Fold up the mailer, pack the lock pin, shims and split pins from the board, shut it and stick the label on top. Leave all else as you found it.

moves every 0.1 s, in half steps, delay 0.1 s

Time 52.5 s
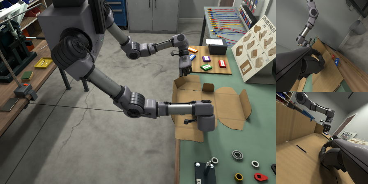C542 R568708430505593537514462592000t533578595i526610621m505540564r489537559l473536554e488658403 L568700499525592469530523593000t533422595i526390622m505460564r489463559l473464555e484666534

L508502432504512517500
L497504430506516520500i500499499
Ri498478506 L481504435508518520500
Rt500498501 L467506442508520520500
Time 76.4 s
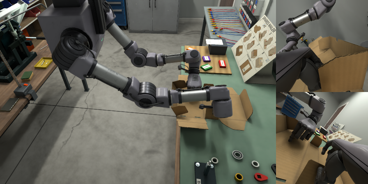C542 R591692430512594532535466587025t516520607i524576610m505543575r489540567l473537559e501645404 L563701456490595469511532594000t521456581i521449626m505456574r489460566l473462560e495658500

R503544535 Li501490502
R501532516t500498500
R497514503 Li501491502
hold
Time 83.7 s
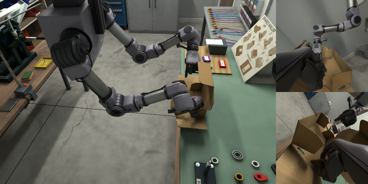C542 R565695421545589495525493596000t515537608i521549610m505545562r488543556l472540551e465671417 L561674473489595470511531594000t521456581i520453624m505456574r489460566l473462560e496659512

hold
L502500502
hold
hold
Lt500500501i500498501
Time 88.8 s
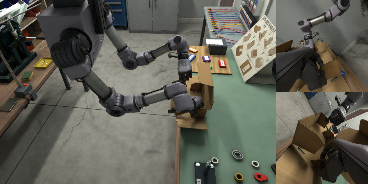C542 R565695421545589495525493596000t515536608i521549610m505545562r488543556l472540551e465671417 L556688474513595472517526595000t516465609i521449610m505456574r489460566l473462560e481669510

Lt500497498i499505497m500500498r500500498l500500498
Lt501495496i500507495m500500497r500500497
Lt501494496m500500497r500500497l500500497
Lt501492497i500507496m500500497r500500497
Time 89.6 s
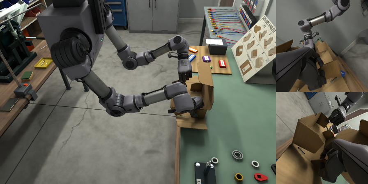C542 R565695421545589495525493597000t515536608i521549610m505545562r488543556l472540551e465671417 L556688474513595472517526595000t515464609i521450610m505456568r489460560l473462556e481669510

L523510499504500521500m500500497r500499497l500499498
L521512498504500521500
L521514496502500521500m500500497l500499498
L519516498502500521500m500499498r500499499l500499498
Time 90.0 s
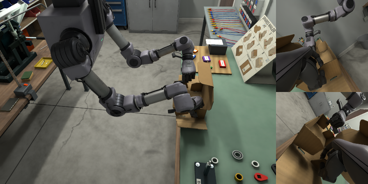C542 R565696421545589495525493597000t515536608i521549609m505545562r488543556l472540551e465671417 L560690473500597474513526596000t516464609i521450610m505456565r488459557l473462553e488665509

L519516498504500521500
L517516497504500521500
L511514498
L504512501
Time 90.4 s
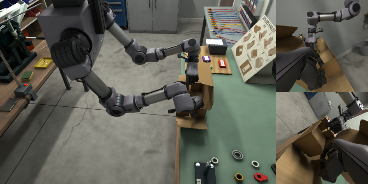C542 R565696421545589495525493597000t515536608i521549609m505545562r488543556l472540551e465671417 L563693473485596476509525596000t516464609i521450610m505455563r488458556l472461551e496659509

L500512502
L498512502
L496512501
L496510501
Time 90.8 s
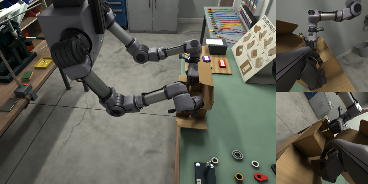C542 R565696421545589495525493597000t515536608i521549609m505545562r488543556l472540551e465671417 L564695473484596476509525596000t516463607i521449610m505455563r488458556l472461551e497658509

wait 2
Rt502509497i499489492
Rt500499500i500499500
Ri500501500
Rt500499500 Lt500495499i499508495r500499500l500499499
hold
Rt500499500i500501501
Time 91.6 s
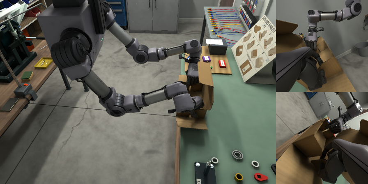C542 R565696421545589495525493597000t515534608i521550610m505546562r488543556l472540551e465671417 L564695473484596476509525596000t516463607i521449609m505455563r488458556l472460551e497658509

Rt500495501i500506501m500500501 L496510501500502502500
Rt501490501i501512500m500498505r500498505l500499504
Rt501489501i502514499m500498510r500499505
Rt500490500i501513500m500499513r500499505l500499505
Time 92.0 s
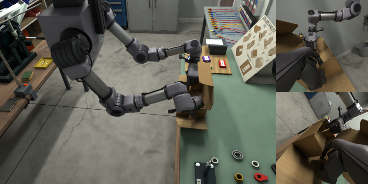C542 R565696421545589495525493597006t515529609i522556610m505545562r488542557l472540552e465671417 L564695473484596476509525596000t516463607i521449609m505455563r488457556l472460550e498658509

Rt500495500i501508500m500500513r500499505l500499504
Rt500499500m500501511r500499505l500499504
R502512502502498502500t500502500i500501500m500502512
R500510510506492501500t500503500m500502510
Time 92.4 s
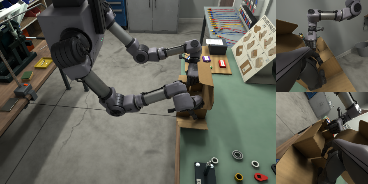C542 R565695421545589495525493597020t515521609i523569610m505543570r489540565l473538558e465671418 L564695473484596476509525596000t516463607i521449609m505455563r488457556l472460550e498658509

R499506514510488500500m500502509 L496508501
R499502516513486499500t500502500
R498500518515486499500m500501505
R498498520515486497500m500501504
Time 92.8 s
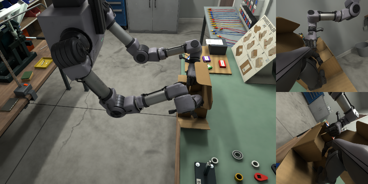C542 R565694424546589504518487597019t515523609i523569610m505544580r489540566l473538559e466671415 L564695472483596476509525596000t516463607i521449609m505455563r488457556l472460550e498658509

R493488515511488498500m500500502
R482476506m500500499
R476466499m500498494
R472466496m500498493
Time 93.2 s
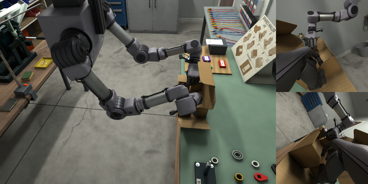C542 R564692427547587514510479597018t515524609i523569610m505545583r489540566l473538559e466671412 L564695473484596476509525596000t516464608i521449609m505455563r488457556l472460550e498658509

R470464479501500504500m500499494
R465462445504498511500m500500496
R460458418506496518500
R459456407508496520500
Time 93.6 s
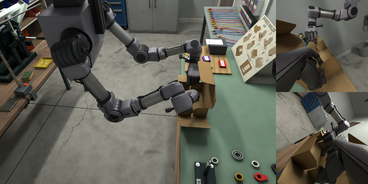C542 R558684422544589515511479597017t515524609i523569610m505543575r489540566l473538559e464673407 L564695473484596476509525596000t516464608i521449609m505455563r488457556l472460550e498658509

R458456409508496522500
R457458413506496520500
R459458414506496520500
R460462418506498518500
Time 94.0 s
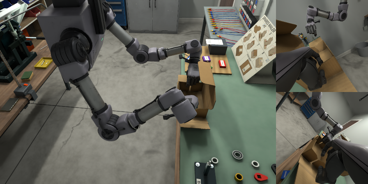C542 R549675404531593519511476596017t515524609i523569610m505543574r489540566l473538559e462668378 L564695473484596476509525596000t516464608i521449609m505455563r488457556l472460550e498658509

R472472441505498513500
R485488472
hold
hold
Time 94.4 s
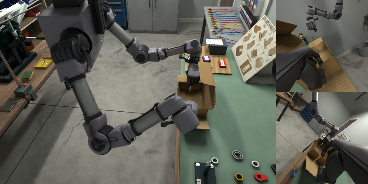C542 R543669391522595523512474596017t515524609i523569610m505543574r489540566l473538559e458659360 L564695472484596476509525596000t516464608i521449609m505455563r488457556l472460550e498658509

hold
hold
hold
R499502504
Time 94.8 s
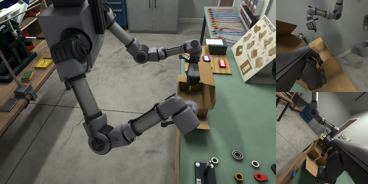C542 R543669392522595523512474596017t515524609i523569610m505543574r489540566l473538559e458659361 L564695472484596476509525596000t516464608i521449609m505455563r488457556l472460550e498658509

hold
hold
hold
hold
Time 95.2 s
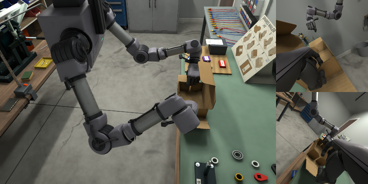C542 R543669392522595523512474596017t515524609i523569610m505543574r489540566l473538559e458659361 L564695473484596476509525596000t516464608i521449609m505455563r488457556l472460550e498658509

Rt500498503i500504505m500500504
Rt500489512i501515514m500502521
Rt500475515i502528514m500523542
Rt500472510i502527507m500555543
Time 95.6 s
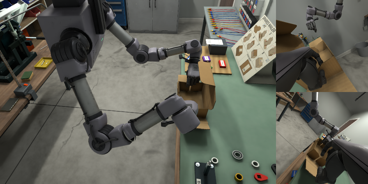C542 R543669392522595523512474596030t515517618i524581622m505543590r489540566l473538559e458659361 L564695472484596476509525596000t516464608i521449609m505455563r488457556l472460550e498658509

Rt500476502i502519500m500552526
Rm500535507
Rm500516500
hold
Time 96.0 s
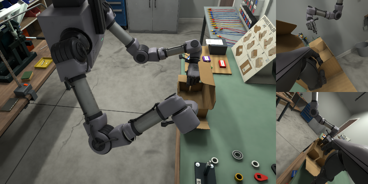C542 R543669392522595523512474596096t515489623i526606624m505598626r489540566l473538559e458659361 L564695472484596476509525596000t516464608i521449609m505455563r488457556l472460550e498658509

hold
R503514486502500500500t500501501i500498501m500499500
R506528473504498501500t500505501i499495501m500494500
R506536462504498501500t500508501i499492501m500491500
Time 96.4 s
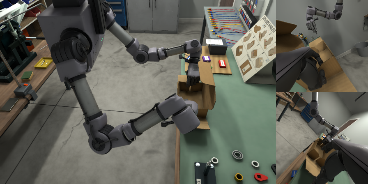C542 R543671391521595524512473596096t515488623i526605625m505605626r489540566l473538559e458659360 L564695473484596476509525596000t516464608i521449609m505455563r488457556l472460550e498658509

R506534462504498501500t500510501i499491500m500490500
R506534462504498501500t500510501i500495500m500496500
R506532460504498501500i500496500m500495500
R506530460504498501500t500498500m500498500
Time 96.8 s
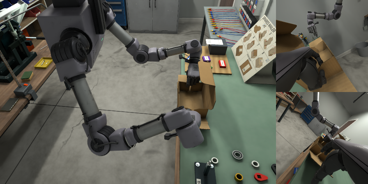C542 R545677384521594527510471595081t515499626i525595625m505595626r489540566l473538559e458657358 L564695473484596476509525596000t516464608i521449609m505455563r488457556l472460550e498658509

R506532462t500507501i499492501m500492500r500500498l500500498
R505536468502498500500t500497499i500498500m500499500r500499500l500500501
R505538475502498500500r500500501l500500501
R507538485504498501500t500495498r500500501
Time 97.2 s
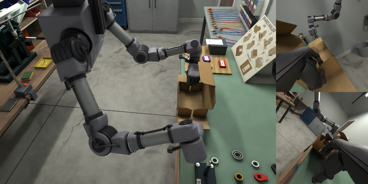C542 R546684376520594529509468594071t515504626i524589626m505589626r489540565l473538558e460656357 L564695472484596476509525596000t516464608i521449609m505455563r488457556l472460550e498658509

R505534495t500500499 Li499509495
R502520500t500503500i500501500
R500508502t500510501i500495500m500495499r500500499l500500499
Rt500501500i500501500m500500499r500499500l500499500
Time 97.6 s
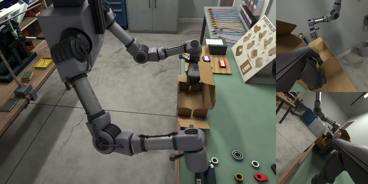C542 R548690374519593531508467594076t515500625i525591626m505592626r489540566l473538560e463656359 L564695473484596476509525596000t516464608i521449609m505455563r488457556l472460550e498658509

Rm500501500r500500501
R500500502i500503500r500500501
R500500510500498500500
R502496521502498500500
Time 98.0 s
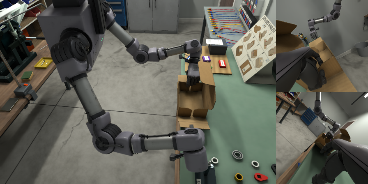C542 R548690375519593531509467594075t515502625i525592626m505591625r489540566l473537560e463656360 L564695472484596476509525596000t516464608i521449609m505455563r488457556l472460550e498658509

R505480534511498504500
R506464546520498510500m500502500
R508460557520498510500m500504500
R507464561516498510500
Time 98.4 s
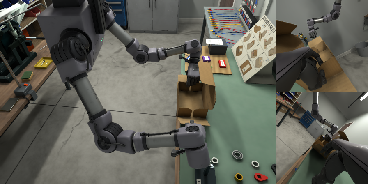C542 R549686380516591538508460591074t515502625i525592626m505589625r489540566l473537560e465656361 L564695472484596476509525596000t516464608i521449609m505455563r488457556l472460550e498658509

R509472565513500507500m500504501
R510476570513500507500
R507482573509500506500
R507484573503500507500 Lt499495499
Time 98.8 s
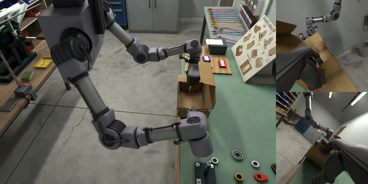C542 R551678395511587549510450586076t515502625i525592626m505593626r489540566l473537560e469659368 L564695473484596476509525596000t516464608i521449609m505455563r488457556l472460550e498658509

R507486573501500506500
R510490570501500506500
R507500553m500500499
R504506538m500499499
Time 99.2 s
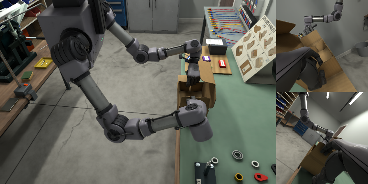C542 R552676410507587550512450586076t515502625i525592626m505593626r489540566l473537560e472663378 L564695473484596476509525596000t515464608i521450609m505455563r488457556l472460550e498658509

R499512522
R501514516
R501512516498500502500
R502508519494500501500
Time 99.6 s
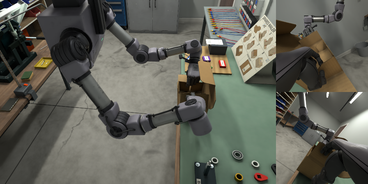C542 R553678414507587550512450586075t515501625i524591626m505592625r489540566l473537560e472664382 L564695472484596476509525596000t515464608i521450609m505455563r488457556l472460550e498658509

R503506525489500502500
R502508529487500501500
R502506521i500503499
hold
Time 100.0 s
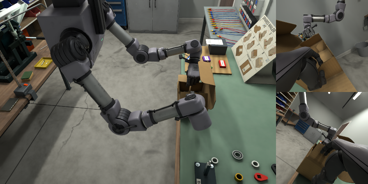C542 R553679418506589544512455589075t515501625i524590626m505592625r489540566l473537560e474665387 L564695472484596476509525596000t515464608i521450609m505455563r488457556l472460550e498658509

hold
Ri500502500m500500501
hold
R499502504498500502500t500501500i500497501m500498501
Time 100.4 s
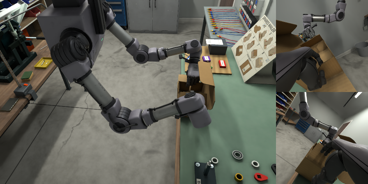C542 R554679419506590543512456589075t515501625i525592625m505591625r489540566l473537560e474665388 L564695473484596476509525596000t515464608i521450609m505455563r488457556l472460550e498658509

R500510518491502502500t500504500i499494500m500495500 Lt501494498
R501520535485502503500
R500530539481500502500t500504500i500496500m500495500
R501534533479500504500t500504500i499494500m500495500
